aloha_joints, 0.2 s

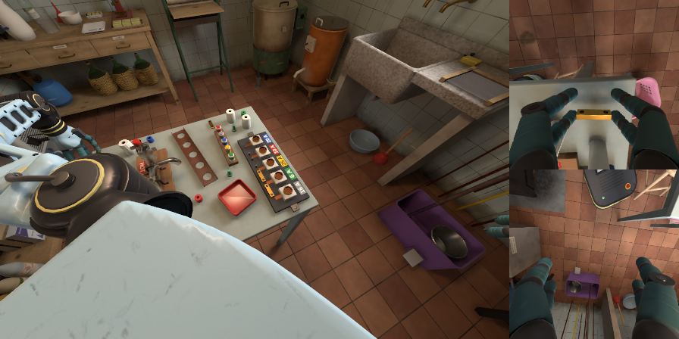R joints 111 77 -90 117 104 -106 -25, 388 -320 255, 0 0 -100, 38 93 0, 112, tips 19 -66 131, 19 66 131, -19 66 131, -19 -66 131. L joints 92 117 -111 54 -80 74 -7, 73 771 37, -2 1 -100, 56 83 0, 45, tips 18 31 131, 19 -30 131, -19 -33 131, -19 32 132. Torso joints 712. Base. Head 35 57. Camera 108 41 549, 45 31 -84, 57 -82 0
[1.607, 2.037, -1.935, 0.947, -1.405, 1.293, -0.129, 0.40, 0.018, 0.031, 0.131, 0.019, -0.030, 0.131, -0.019, -0.033, 0.131, -0.019, 0.032, 0.132, 1.945, 1.338, -1.569, 2.044, 1.820, -1.856, -0.443, 1.00, 0.019, -0.066, 0.131, 0.019, 0.066, 0.131, -0.019, 0.066, 0.131, -0.019, -0.066, 0.131, 0.712, 0.000, 0.000, 0.000, 0.610, 0.995]

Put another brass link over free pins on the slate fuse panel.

[1.587, 2.044, -1.901, 0.961, -1.410, 1.310, -0.123, 0.40, 0.018, 0.031, 0.131, 0.019, -0.031, 0.131, -0.019, -0.027, 0.130, -0.019, 0.027, 0.131, 1.945, 1.338, -1.569, 2.044, 1.820, -1.855, -0.443, 1.00, 0.019, -0.066, 0.131, 0.019, 0.066, 0.131, -0.019, 0.066, 0.131, -0.019, -0.066, 0.131, 0.712, 0.000, 0.000, 0.000, 0.610, 0.995]
